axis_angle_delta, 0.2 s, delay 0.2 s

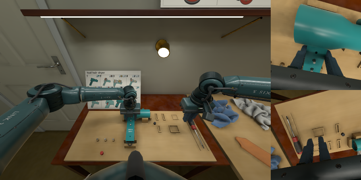R 372 -250 914, 1 0 -100, 0 100 0, 14. L 451 28 798, 0 -1 -100, 0 -100 1, 43. Base. Head 0 38. Camera 115 0 1289, 79 0 -61, 0 -100 0

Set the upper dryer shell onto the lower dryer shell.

right position: 0.0 0.0 0.0
left position: 0.0 0.0 -0.2; rotation: 0.96 0.26 -0.10 0.1; gripper: 5.8
